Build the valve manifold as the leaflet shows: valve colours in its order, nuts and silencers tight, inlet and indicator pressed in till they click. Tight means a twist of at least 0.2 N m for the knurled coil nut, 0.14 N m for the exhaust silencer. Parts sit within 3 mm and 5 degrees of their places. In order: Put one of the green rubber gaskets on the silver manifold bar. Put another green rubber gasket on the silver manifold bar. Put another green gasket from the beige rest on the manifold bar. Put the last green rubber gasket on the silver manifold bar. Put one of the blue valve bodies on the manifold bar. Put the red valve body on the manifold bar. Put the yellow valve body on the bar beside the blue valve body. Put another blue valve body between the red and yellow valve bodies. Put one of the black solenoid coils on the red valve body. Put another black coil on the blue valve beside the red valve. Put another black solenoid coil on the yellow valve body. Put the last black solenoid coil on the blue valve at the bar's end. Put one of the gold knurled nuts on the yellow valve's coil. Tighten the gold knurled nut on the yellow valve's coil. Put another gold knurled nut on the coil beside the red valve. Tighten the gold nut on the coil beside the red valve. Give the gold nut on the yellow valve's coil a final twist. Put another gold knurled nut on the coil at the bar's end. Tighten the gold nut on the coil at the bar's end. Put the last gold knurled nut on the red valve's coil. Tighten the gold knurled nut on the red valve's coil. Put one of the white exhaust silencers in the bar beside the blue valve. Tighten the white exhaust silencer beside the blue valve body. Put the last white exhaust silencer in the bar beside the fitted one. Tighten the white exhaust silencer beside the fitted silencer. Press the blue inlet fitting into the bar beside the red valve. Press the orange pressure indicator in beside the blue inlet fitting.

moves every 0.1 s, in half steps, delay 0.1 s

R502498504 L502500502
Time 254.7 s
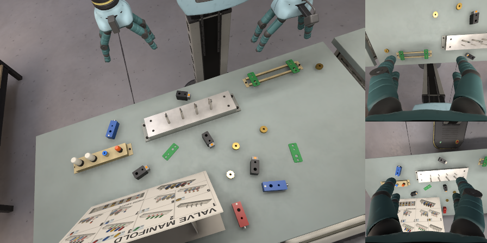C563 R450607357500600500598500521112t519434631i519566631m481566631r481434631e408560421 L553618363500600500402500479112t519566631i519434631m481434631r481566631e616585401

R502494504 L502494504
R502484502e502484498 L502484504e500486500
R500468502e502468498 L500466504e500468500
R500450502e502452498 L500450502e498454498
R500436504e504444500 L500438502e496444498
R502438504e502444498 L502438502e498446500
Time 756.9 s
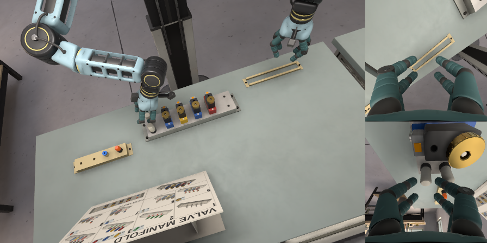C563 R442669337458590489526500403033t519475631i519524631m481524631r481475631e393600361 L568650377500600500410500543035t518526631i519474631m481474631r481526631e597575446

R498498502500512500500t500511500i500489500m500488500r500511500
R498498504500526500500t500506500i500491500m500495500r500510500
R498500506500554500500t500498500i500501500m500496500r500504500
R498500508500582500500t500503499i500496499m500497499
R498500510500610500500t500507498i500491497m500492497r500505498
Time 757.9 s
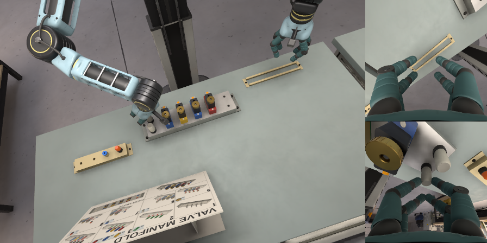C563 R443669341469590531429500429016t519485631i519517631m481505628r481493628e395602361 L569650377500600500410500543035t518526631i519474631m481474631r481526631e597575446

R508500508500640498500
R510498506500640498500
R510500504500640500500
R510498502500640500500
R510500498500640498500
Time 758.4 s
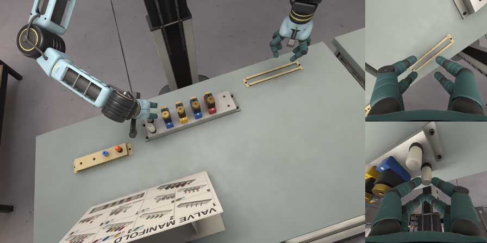C563 R446669341511590542403500525016t519485631i519517631m481505628r481493628e383604367 L568650377500600500410500543035t518526631i519474631m481474631r481526631e597575446

R508500496500638498500
R506498496500638498500
R506498494500640498500i500483493
R504498492500640498500
R502498492500640496500
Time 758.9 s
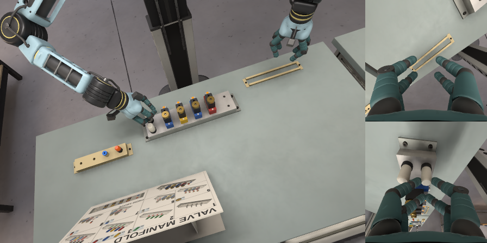C563 R448669339541591512471500596016t519484631i519517631m481505628r481493628e367601379 L568650377500600500410500543035t518526631i519474631m481474631r481526631e597575446

R500498492500638496500
R498498494500640496500
R496500494500640498500
R496498494500634498500
R496498496498596498500
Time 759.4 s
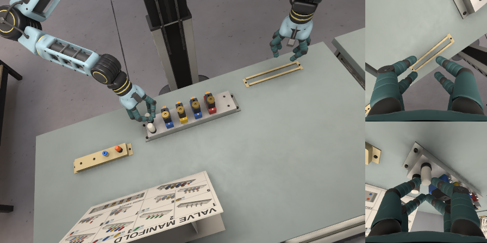C563 R447669336532590471567500574016t519484631i519516631m481505628r481493628e363601384 L568650377500600500410500543035t518526631i519474631m481474631r481526631e597575446

R498498498498552498500
hold
hold
hold
R502498500500498500500t500508497i500488496m500495498r500505498
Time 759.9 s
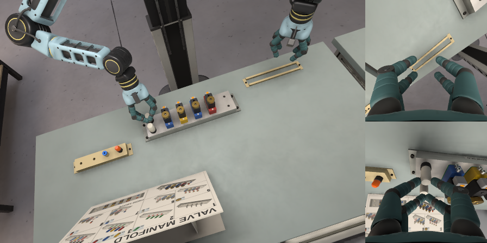C563 R446669335518590460592500540016t519484631i519516631m481505628r481493628e366606384 L568650377500600500410500543035t518526631i519474631m481474631r481526631e597575446

R502498502500488500500t500503499i500496499m500498499r500502499
R504498504500454502500t500499500i500501500m500501500r500499500
R506496506500414502500t500497500i500503500m500503500r500497500
R506496508500384502500t500495500i500505500m500505500r500495500
R506496508500372500500t500492500i500509500m500514502r500488502
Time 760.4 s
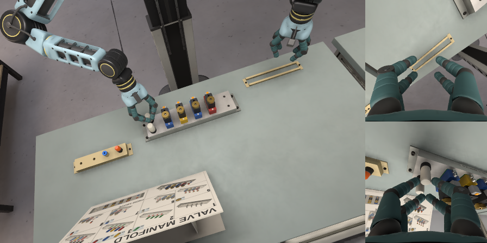C563 R448669336528590467575500566021t519481631i519518631m481507628r481490629e364604384 L568650377500600500410500543035t518526631i519474631m481474631r481526631e597575446

R502498510500368498500i500506500m500515503r500488502
R502498510500368498500t500498500i500503500m500512502r500490502
R501498512502366498500m500507501r500494501
R501496512502366498500
R499496512500366498500m500502500r500498500
